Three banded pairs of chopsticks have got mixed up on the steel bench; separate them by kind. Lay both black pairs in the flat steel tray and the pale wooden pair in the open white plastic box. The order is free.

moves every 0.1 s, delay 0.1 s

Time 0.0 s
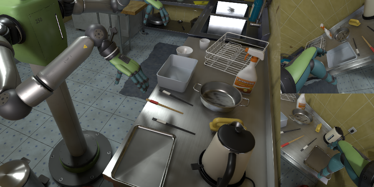C541 R488616400500600500597500474096t515488623i521606624m504606625r487607622l472604602e402602357 L518602521501600500403501526096t515512623i521394624m504394625r487393622l472396602e458601590

hold
Rm500498500
Ri498500500m500481499r500489501l500498501
Ri496500500m500456485r500458494l502476507
Ri495500500m502445462r502436467l506446496
Rm502458456r503449447l507439468
Ri498500500m502482468r502476456l504462454
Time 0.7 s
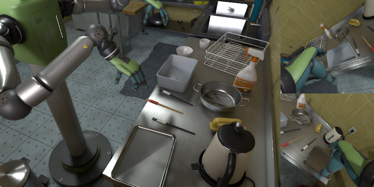C541 R488616400500600500597500474076t515488623i517605624m505553600r488550603l476563606e402602357 L518602521501600500403501526096t515512623i521394624m504394625r487393622l472396602e458601590

Rl502488463
Rm500499494l500500483
Ri500499500m500500496r500501495l501500494
R502503501t500506501i500494501
R505508502500499500500t500511501i500489501
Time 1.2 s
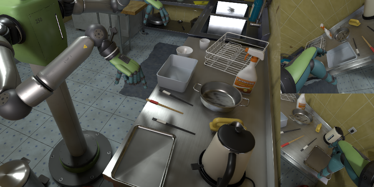C541 R488616400500600500597500474071t515488623i516604624m506544575r490540568l479539560e402602357 L518602521501600500403501526096t515512623i521394624m504394625r487393622l472396602e458601590

R510516504498495499500t500512501i499485498
R515522506497490498500t500511499i499486492
R518525507496486498500t500511494i500487485
R517526507495484498500t500513485i501489485
R516524506494483497500t500511484i501491491
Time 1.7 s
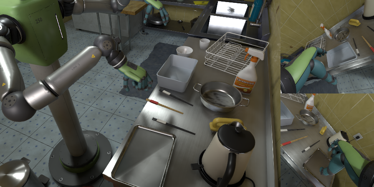C541 R494626403502600496599498488044t515505623i515583617m506544575r490540566l479539559e403606359 L518602521501600500403501526096t515512623i521394624m504394625r487393622l472396602e458601590

R516525506494482497500t501508488i501497497
R516525507495482497500i500498499
R515524507495483497500t500503498
R516525506494483497500t499501499i500497499
R516524506495484497500t500504500i501494499m500500498r500500498l500501499
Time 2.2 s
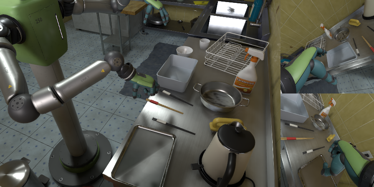C541 R504640406511599487597493524026t516518606i516575607m506544575r490540566l479539559e404611362 L518602521501600500403501526096t515512623i521394624m504394625r487393622l472396602e458601590

R516525506495483497500t500501500i500499500m500500499r500500499l500501500
R515524505495483497500i500502500r500500501
R515525506495482497500m500500501r500500501l500500501e507502507
R516524507494482497500
R516524506494483497500
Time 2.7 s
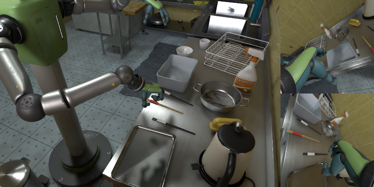C541 R512652410520597483585492552024t516519606i517574607m506544574r490540566l479540559e408614366 L518602521501600500403501526096t515512623i521394624m504394625r487393622l472396602e458601590

R515525506495483497500
R515525505495483497500
R514526505494483497500
R513527505494483497500
R512529504494482497500
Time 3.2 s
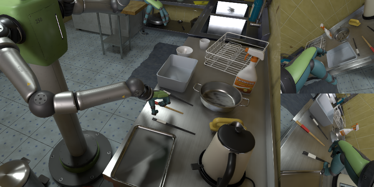C541 R521667413532593481561495579025t516519606i517574607m506544574r490540566l478539560e414616373 L518602521501600500403501526096t515512623i521394624m504394625r487393622l472396602e458601590

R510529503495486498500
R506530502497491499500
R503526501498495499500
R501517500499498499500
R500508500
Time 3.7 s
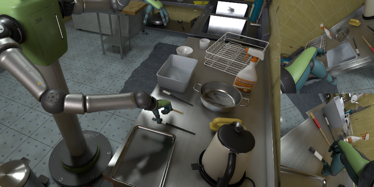C541 R525682415538591482545498589025t516519606i517574607m506544574r490540566l478539560e418622382 L518602521501600500403501526096t515512623i521394624m504394625r487393622l472396602e458601590

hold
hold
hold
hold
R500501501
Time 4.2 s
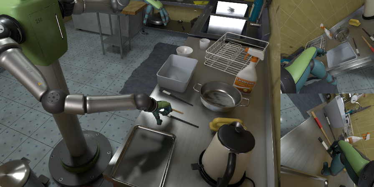C541 R525683415538591482545498589025t516519606i517574607m506544574r490540566l478539560e418623383 L518602521501600500403501526096t515512623i521394624m504394625r487393622l472396602e457601590

R500502503
R500503505
R500503505
R500505503
R500506501
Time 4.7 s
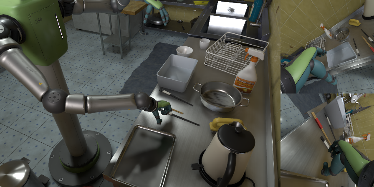C541 R525685417538591482545498589025t516519606i517574607m506544574r490540566l478539560e418624384 L518602521501600500403501526096t515512623i521394624m504394625r487393622l472396602e457601590

R500506500
R500505500
R500505500
R500506500
R500506500
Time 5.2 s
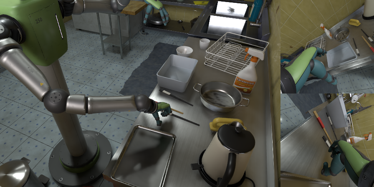C541 R525687417538591483545498589025t516519606i517574607m506544574r490540566l478539560e419625386 L518602521501600500403501526096t515512623i521394624m504394625r487393622l472396602e457601590

R500506499
R500506500
R500506500
R500505500
R500505500
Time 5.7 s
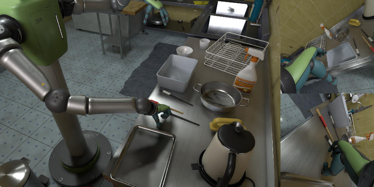C541 R525691417538591482545498589025t516519606i517574607m506544574r490540566l478539560e419626387 L518602521501600500403501526096t515512623i521394624m504394625r487393622l472396602e458601590

R500506500
R500500500i500500501
hold
Rt501500500
hold
hold
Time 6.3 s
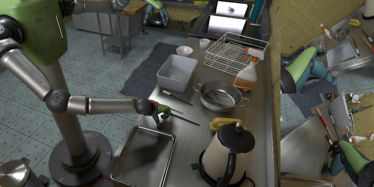C541 R525691417538591483545498589025t516519606i517574608m506544574r490540566l478539560e419627388 L518602521501600500403501526096t515512623i521394624m504394625r487393622l472396602e457601590

hold
R499501500t500503500i500497500
Rt500504500i500495500
hold
Ri500495500
Rt501503500i501495500
hold
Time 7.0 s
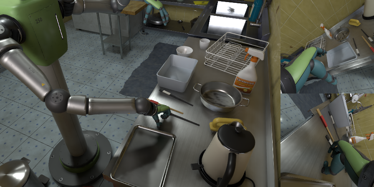C541 R525691417538591483545498589019t517523606i517570607m506544574r490540566l478539560e419627388 L518602521501600500403501526096t515512623i521394624m504394625r487393622l472396602e457601590

Rt501503500i501495500
Rt500503500
Rt500503500i500496500
Rt500503500i500496501
Rt500503500i500496501
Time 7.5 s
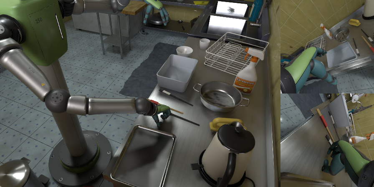C541 R525691417538591483545498589011t517528606i518563607m506544574r490540566l478539560e419627387 L518602521501600500403501526096t515512623i521394624m504394625r487393622l472396602e458601590

Rt500503500i500496501
R500502500t500504500i500495500
Ri500495500
Rt501504500i501495500
Ri500496501
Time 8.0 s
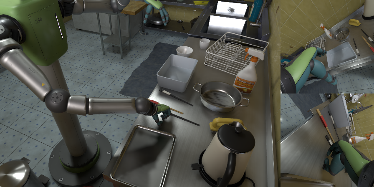C541 R525691417538591483545498589003t517533606i518557607m506544574r490540566l478539560e419627388 L518602521501600500403501526096t515512623i521394624m504394625r487393622l472396602e458601590

Rt500503500i500496500
R500501499t500503500i500496500
R500500499t500503500
R500497499t500503500
R500491500t500504500
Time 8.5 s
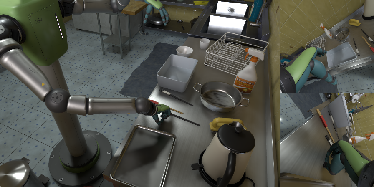C541 R525691417538591483545498589000t518537606i519552607m506544574r490540566l478539560e419627387 L518602521501600500403501526096t515512623i521394624m504394625r487393622l472396602e458601590

R500485500t500504500i500499500
R500481500t500504500
R501479500t501503498i501496498m500500499r500500499l500500499
R501483500t501506496i502492496m500500497r500500497l500500497
R500490501t501509494i502490494l501500497
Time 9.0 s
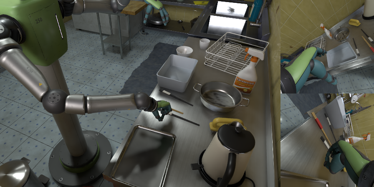C541 R525683417538591482545498589000t517541607i519552608m506544574r490540566l478539560e418624384 L518602521501600500403501526096t515512623i521394624m504394625r487393622l472396602e458601590

R500495500m500500497r500500497
Rt501505497i499495497m500500497r500500497l501501498
Rt501501499i500499499m500500497l501501498
Rm500500497r500500497l500500498
Rm500500497r500501498l500500498
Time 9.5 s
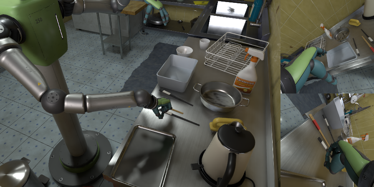C541 R525681417538591482545498589000t517540606i521550607m506544569r490540562l479540555e418623383 L518602521501600500403501526096t515512623i521394624m504394625r487393622l472396602e458601590

Rm500500499l500500499 Li499500500m500507500r500502500
Ri500499499 Li497500500m500533494r500520501l501508504
Rt500501499m500500501r500501500l500500501 Li495500500m501555473r501552487l503537506
Li495500500m502551457r502562458l507561486
Rr500500501 Lm502528460r502543447l506554460
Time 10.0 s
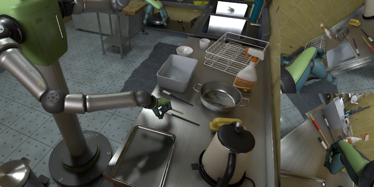C541 R525681417538591482545498589000t517540606i520551608m506544567r490541560l479540554e418623383 L518602521501600500403501526086t515512623i518395624m504428618r488417621l473408608e457601590

Lm501509478r502515460l505527455
Lm500502492r501502486l501504473
Lm500501495r500500498l500500491
Lm500500496r500500498
Lr500499497l500500498
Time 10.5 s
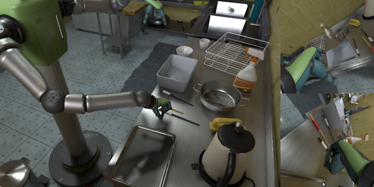C541 R525681417538591482545498589000t517540606i520551607m506544568r490541561l478540555e418623383 L518602521501600500403501526072t515512623i515395624m506457577r490461570l479461563e458601590

hold
Ll500500498
Rt501502499 Lr500500499l500500498
R500497500t501500500i500501500m500500501 L500502498t500495502i500511502
R500490500t500492502i499510501m500500503r500500502l500500502 L500507493500501500500t500489502i500517500
R495481497t499483501i498520501m500500505l501499504 L499515486500504499500t500489501i500516497
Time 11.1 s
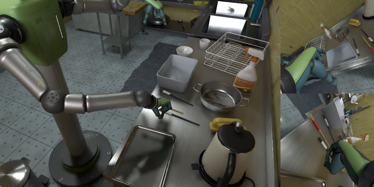C541 R525681417538591482545498589000t517540606i520551607m506544568r490541561l478540555e418623383 L518602521501600500403501526071t515512623i515395624m506456575r490460566l478461560e458601589

R487472492t499481500i497521500m500500505 L499522478500508499500t500489500i500512490
R476470484t499487500m500500504r500500502l501499503 L498526473501513498500t500491496i501511484
R464479477e467491463 L498526474501517497500t500490490i501510487
R456488472t500498500i499501500r500500502l500500501e459493462 L498524476501519497500t500488483i500503493
R454492471r500500502e456494466 L498524476500518497500t500490486i500503498
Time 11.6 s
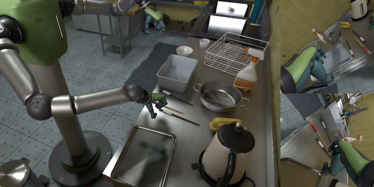C541 R515668410539590482545499589024t516520607i517575608m506544574r490541564l479539559e409618369 L518614510504600501410503544038t516493621i516422610m506456575r490460566l478461560e458607586

R454493471 L499524476500518497500t500493494
R454492471r500499501 L498524477501518497500t500496503i502509497m500500498r500500499l501500499
R455493471 L498524477501518497500t500500499i500501499m500500499r499500500l501500500
R454493470 L499524477500519497500t501500497i500499500r500500501
R454492471 L499523476500519497500t500500496m500500501r500500501
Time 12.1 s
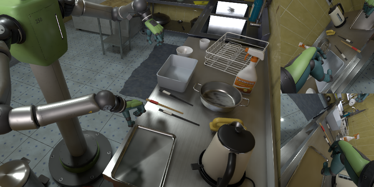C541 R491663393539590482545499589025t517520607i516574608m506544574r490540566l479539560e384614353 L518627497509600501431506572024t516482611i517429606m506456573r490460566l479461559e458613582

R454492471 L499523477501518497500t501498498
R454492470501500501500 L498524476501518497500t500498499
R455492470 L498524477501518497500
R455492471 L499524477500518497500
R456492472 L499524477500518497500
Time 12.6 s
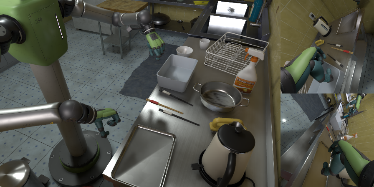C541 R468659378538591482545498589025t517519607i516574608m506544574r490540566l479539560e358604344 L518639485514599499457507590024t516481606i517426607m506456574r490460566l479461560e460619575

R459493473500500500500 L498525477501519497500
R500500499 L500496502500498500500
hold
hold
hold
